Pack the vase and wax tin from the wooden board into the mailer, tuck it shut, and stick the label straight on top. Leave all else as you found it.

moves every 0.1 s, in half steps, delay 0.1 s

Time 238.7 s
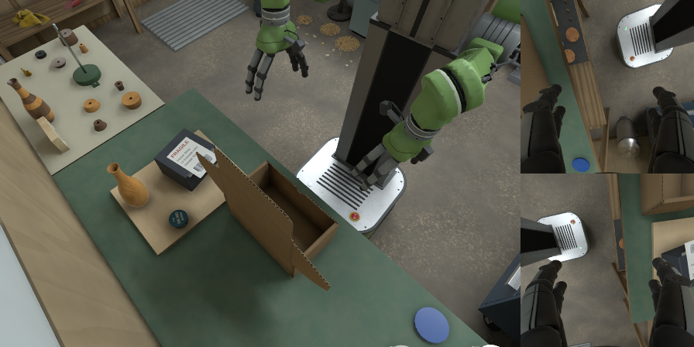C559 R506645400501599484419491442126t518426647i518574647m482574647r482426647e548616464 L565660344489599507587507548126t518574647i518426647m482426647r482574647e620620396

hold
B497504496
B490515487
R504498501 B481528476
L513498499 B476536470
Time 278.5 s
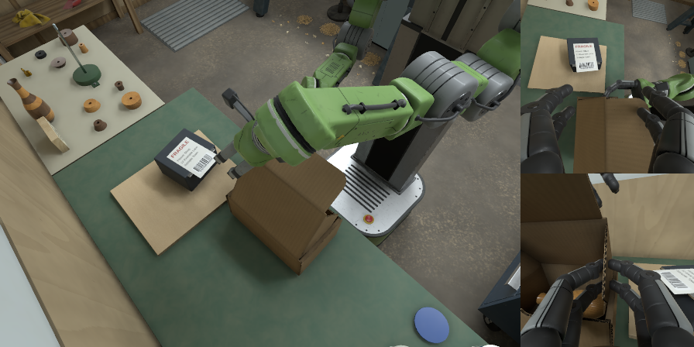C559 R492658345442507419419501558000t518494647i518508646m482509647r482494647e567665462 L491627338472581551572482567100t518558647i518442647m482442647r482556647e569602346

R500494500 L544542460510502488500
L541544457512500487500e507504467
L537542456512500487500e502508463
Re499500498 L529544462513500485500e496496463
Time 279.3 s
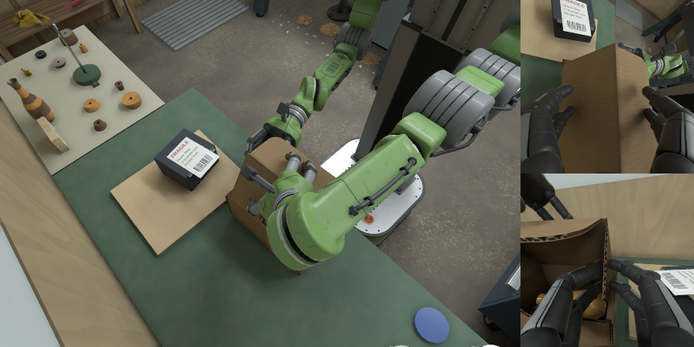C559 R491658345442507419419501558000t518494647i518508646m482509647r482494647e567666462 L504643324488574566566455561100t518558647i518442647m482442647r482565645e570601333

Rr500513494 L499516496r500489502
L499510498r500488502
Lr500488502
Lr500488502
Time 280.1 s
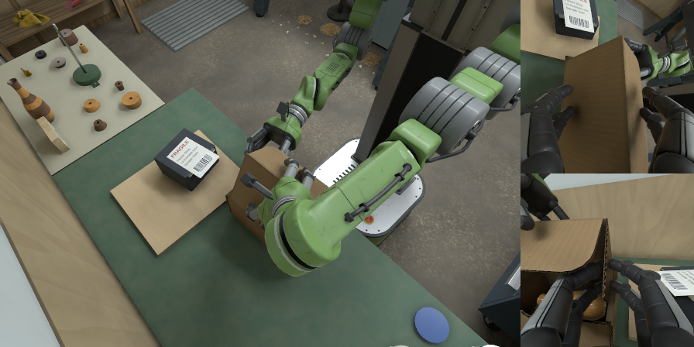C559 R491658345442507419419501558000t518494647i518509646m482509647r482495647e567665462 L503646323488574566566456561100t518558647i518442647m482442647r482559647e569603332

hold
hold
R505500505500496500500t500505498i500495498m500492497r500510495
R506500508500490500500t500502499i500498499m500497499r500503498
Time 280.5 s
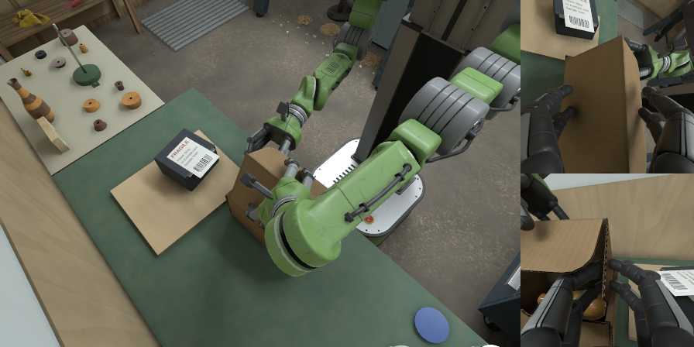C559 R491658345442507419418501558000t518494647i518509646m482509648r482495647e567665462 L503646323488574566566456561100t518558647i518442647m482442647r482558647e569603332

R508500510500488500500t500499500i500501500m500501500r500499500
R511502513500486500500t500498500i500501500m500501500r500499500
R514502518501480498500t500498500i500501500m500501500r500498500
R517502521500474500500t500497500i500502500m500502500r500498500 Lr500492501
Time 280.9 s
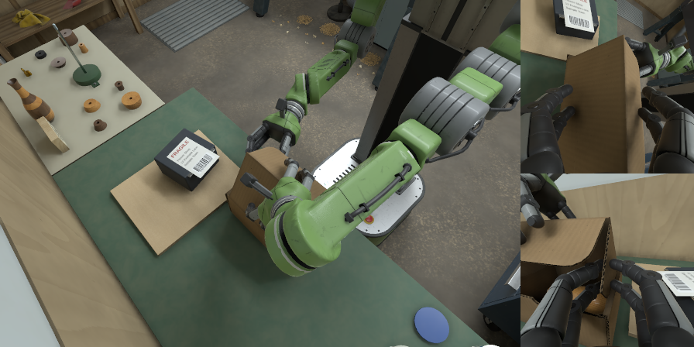C559 R493658347451508413413502550003t518492647i518511647m482511648r482493647e568665464 L503646323488574566566456561100t518558647i518442647m482442647r482557647e569603332

R519500520498472499500t500494500i500505500m500505500r500493500
R516500523498470499500t500491500i500509500m500507499r500490500
R503500536500458500500i500507500 L502500501r500494501
R489498549500448500500i500504500m500503499
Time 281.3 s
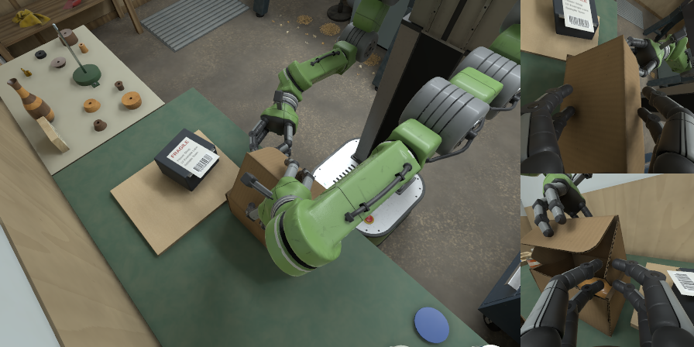C559 R497659353475508403403502525019t518483647i518518646m482517647r482484647e570670463 L503646323488574566566456561100t518558647i518442647m482441647r482556647e569603332

R466488555502442501500i500501500
R437480555509440505500i500499500
R421458532523448506500 Lr500495500
R427432488543462508500
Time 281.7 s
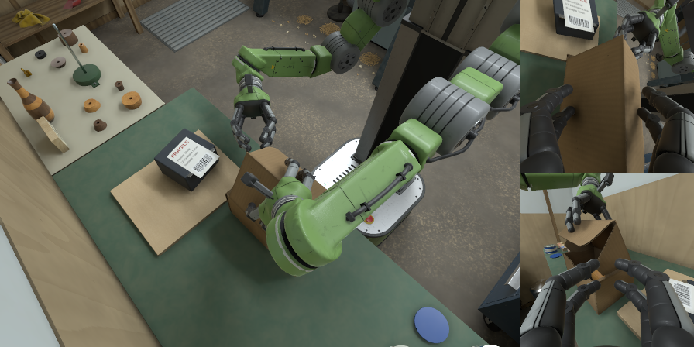C559 R489656363511511401401500488021t518482647i518518646m482518647r482482647e555669454 L503646323488575566566457561100t518558647i518442647m482441647r482556647e569604332

R445416445558472510500 L504504499499498502500r500495500
R464414420562480509500 L509512496497494503500r500495501
R484424408562488507500 L510518494495494505500r500495501
R499434404560492508500 L507522498494496507500r500496501
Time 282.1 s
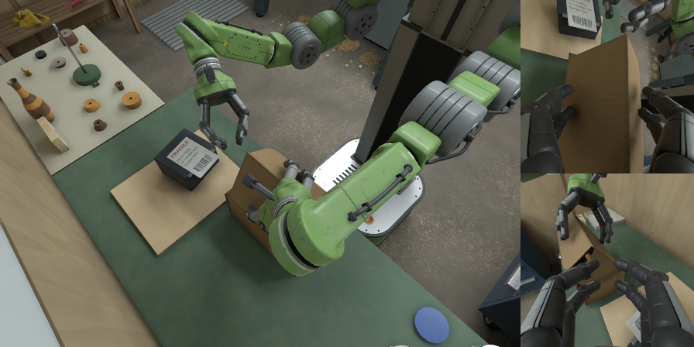C559 R478640351529549418405504469020t518482647i518518646m482518647r482482647e523649438 L503648323486575564565458564100t518558647i518442647m482441647r482558646e570606333

R520452404553496512500 L504524499493498509500m500501500r500495501
R548482409540498521500 L504524499492500508500
R563510430524498525500 L502524499492502508500
R554528476510500517500 L502522499492500508500
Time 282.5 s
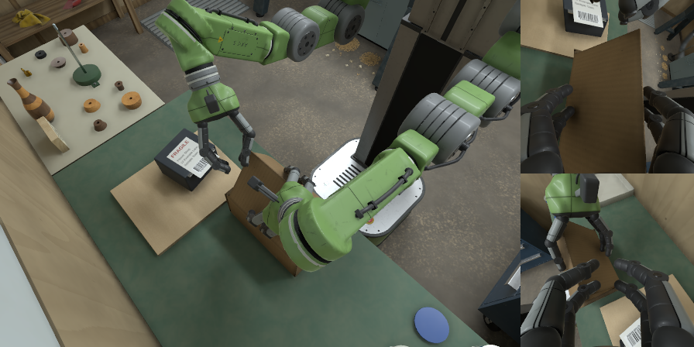C559 R484634332526577441406505465020t518482647i518518646m482518647r482482647e516624416 L503652322481578560566466567100t518558647i518442647m482441646r482559646e573614335

R540536513 L502520501491500510500m500502500r500493501e508532508
R526534526498502501500 L505518505489500511500e515532514
R519532522 L504518507488500513500m500503501e522538518
R516532517r500498500 L507518506485500517500m500504501
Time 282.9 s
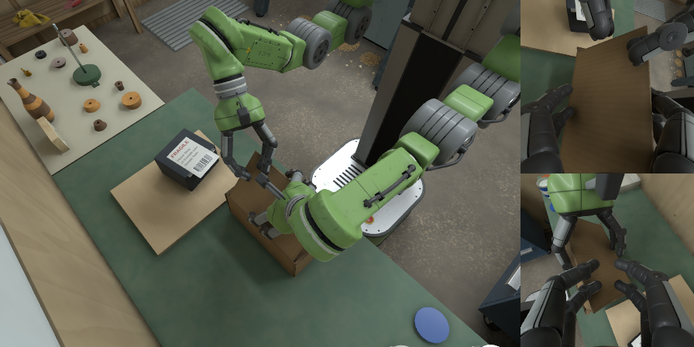C559 R492640333521579442406500466020t518482647i518518646m482518647r482484646e524631416 L503655322474581553569477569101t518559647i518442647m482440646r482559646e576621337

R515528514 L509516507485500517500r500492502
R513528514r500497500 L510516509485500517500t500498500m500505501
R513528514 L511510511486500513500r500491502
R511530513r500496501 L515502514494500507500t500498500m500506501
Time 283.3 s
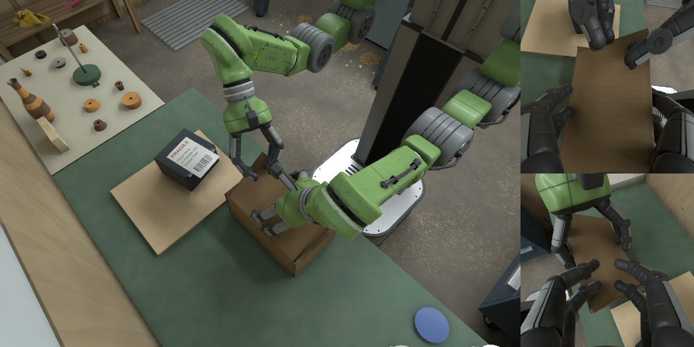C559 R495645336521579442406500466020t518482647i518518646m482518647r482484645e527636419 L505658323463583542570496571101t518559647i518442647m482439646r482559647e582633343

R511532513r500495502 L514488516
R511534513 L514470516m500508502r500493500
R511536511 L514454510t500501500r500496500
R509534511r500495502 L516442500m500499500r500500499
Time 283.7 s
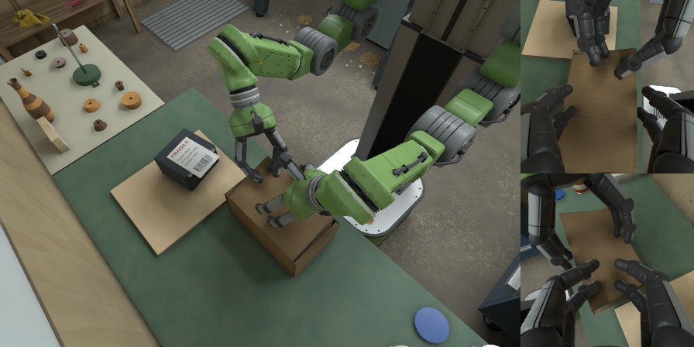C559 R497652338521579442406500466020t518482647i518518646m482518647r482483646e530641422 L507654326461583541570498571099t518557647i518442647m482445647r482552648e585635346

R508530508 L524438488m500497499r500505499
R505528505 L535444472r500506499
R505526504 L539454465
R504518501 L537468465m500499500r500503500
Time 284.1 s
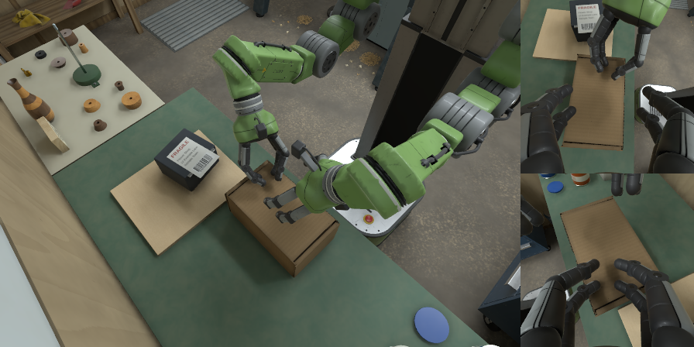C559 R498659340521579442406500466020t518482647i518518646m482518647r482481647e532646425 L513642322461583541570498571100t518558647i518442647m482443647r482556647e587625345

R502512501r500498500 L530480473r500502500
Rr500502499e498506499 L516490488e511468499
Rr500503499
hold
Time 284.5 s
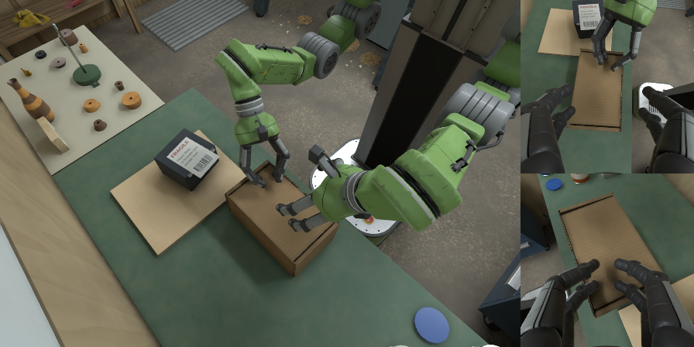C559 R498660340520579442406499466020t518482647i518518646m482518646r482480647e533647425 L518639317461583541570497571100t518558647i518442647m482442647r482558647e591617343

hold
R501480502t500497500i500503500m500503501r500498500 L495506526485498508500t500495500i500504500m500505500r500496500
R498450506502502499500 L492514552470494517500t500489500i500510500m500510500r500491500
R488428522500510500500m500503500 L490518572461492522500t500488500i500512500m500512500r500489500
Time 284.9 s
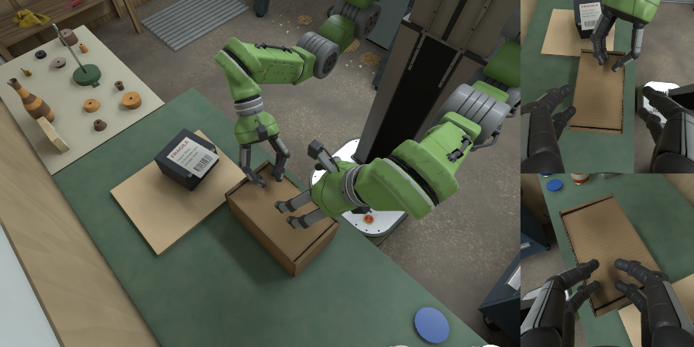C559 R498656339520579442406500467024t518480647i518520647m482520647r482480647e532644424 L516641321456584531569509572092t518554647i518446647m482446647r482554647e593625349

R477426537498516499500m500501500 L488518582456492525500t500491500i500512500m500512500r500488500e538592587
R468430549499516498500 L484522589455492529500t500495500i500512500m500512500r500488500
R454430560498514499500 L479528592453494535500t500497500i500512500m500512500r500488500e563592596
R445434566496512501500 L474536593452496539500t500496500i500512500m500512500r500488500
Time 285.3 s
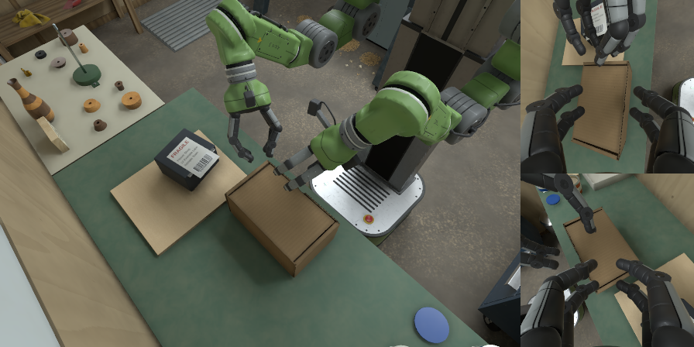C559 R492642348515578440403500476026t518479647i518521647m482521647r482479647e530639427 L513645337439579504560543568070t518545647i518459647m482459647r482542647e600641364

R441438571496514501500 L472538594455498544500t500493500i500512500m500512500r500488500
R439440572496516499500 L467540590461500545500t500490500i500512500m500512500r500488500
R439442572496516499500 L459548582462500548500t500488500i500505500m500505500r500493500
R445446566496516501500e472470527 L448554569460498547500t500488500i500505500m500505500r500494500e544542521
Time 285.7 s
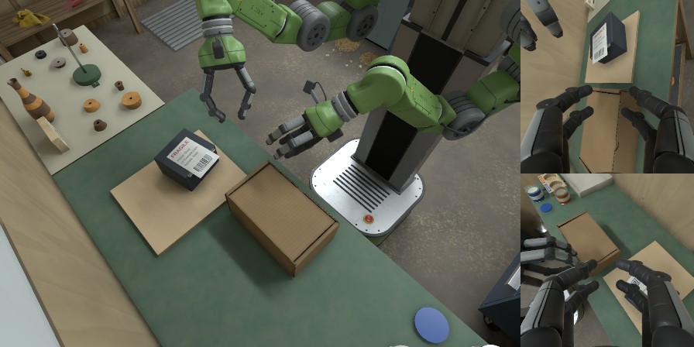C559 R477627365507576435401500489026t518479647i518521647m482521647r482479647e524629435 L504654358416549479536581546045t518534647i518473647m482474647r482527647e620665383

R457458550496514501500 L435556546454492545500i500501500m500501500r500499500
R470472533498510499500 L427556523449490542500t500493498i500515496m500515496r500485496
R487488517 L423550501449490534500t500498500i500503500m500502500r500498500
L423544487453490526500t500494499i500507498m500507498r500492498
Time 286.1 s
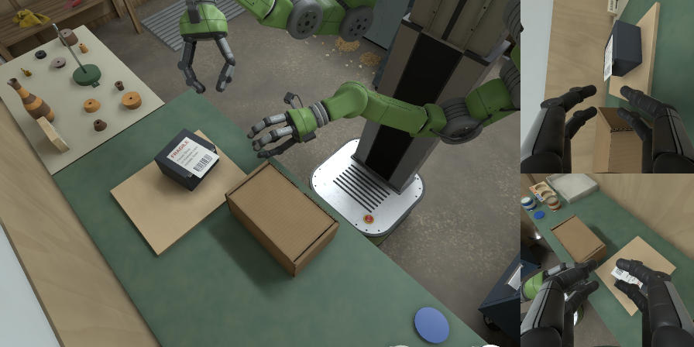C559 R469620373503574433400500496026t518479647i518521647m482521647r482479647e520625438 L490663364409517463510598518029t518525646i518480645m482480645r482519645e623672385

L437530480470494517500t500484495i500518493m500517493r500482493
L454518479t500499500i500499500m500499500r500501500
L476508483499498502500t500504502i500492503m500492503r500509503
hold
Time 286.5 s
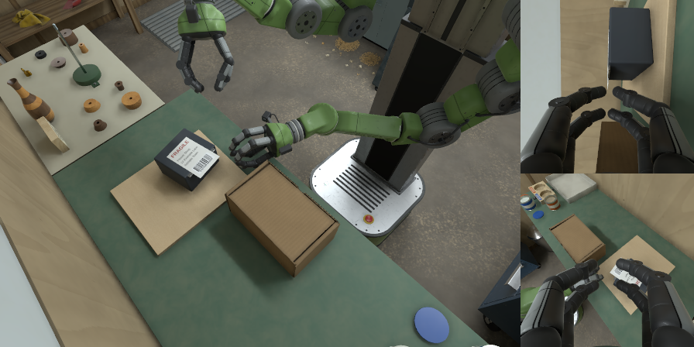C559 R469621373503575433400500496026t518479647i518521647m482521647r482479647e520625439 L477669360409500458500600500019t518520645i518484645m482484644r482515645e611676385

hold
hold
Li500499500r500501500
hold
L502498499
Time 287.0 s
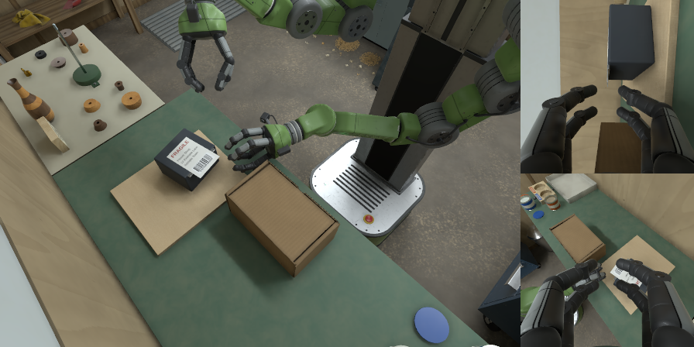C559 R469621373503575433400500496026t518479647i518521647m482521647r482479647e520625439 L477669360409500458500600500030t518523647i518477647m482477647r482523647e611676385

R504496499 L503498497
hold
hold
hold
L488500492e484482498
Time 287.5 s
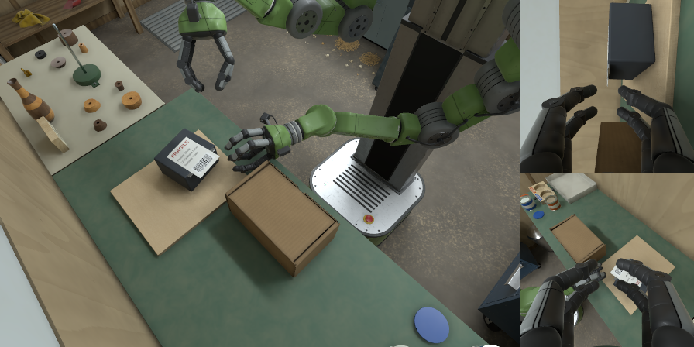C559 R469620373503575433400500496026t518479647i518521647m482521647r482479647e520625439 L477669360409501458500600500030t518523647i518477647m482477647r482523647e611676385

L471500486e468480497
R502500501 L466498482
L467502483
L471496486
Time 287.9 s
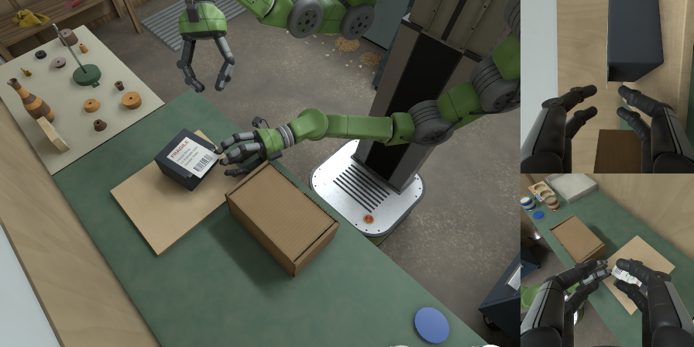C559 R469621373503575433400500496026t518479647i518521647m482521647r482479647e521625439 L471669357409500458500600500030t518523647i518477647m482477647r482523647e606673385

L478498488
L490498493
hold
hold
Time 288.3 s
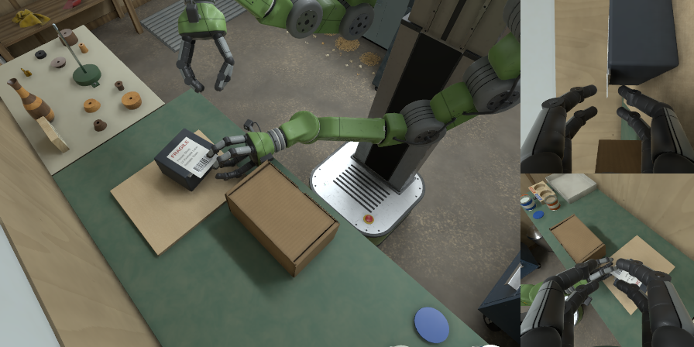C559 R469621373503575433400500496026t518479647i518521647m482521647r482479647e521624439 L466669355409500458500600500030t518523647i518477647m482477647r482523647e601672384

L502498501
Lt500497500i500503500m500503500r500497500
Lt500494500i500505500m500505500r500494500
Li500505500m500505500
Lt500494500i500506500m500505500r500494500
Lt500494500i500506500m500505500r500494500
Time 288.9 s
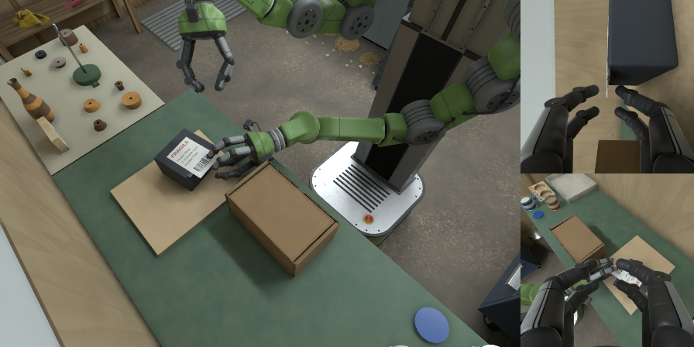C559 R469621373503575433400500496026t518479647i518521647m482521647r482479647e521624439 L466669355409501458500600500020t518517647i518482647m482482647r482518647e600672384

Lt500495500i500506500m500505500r500494500
Lt500494500i500506500m500506500r500494500
Lt500495500i500506500m500506500r500494500
Lt500495500i500506500m500506500r500494500
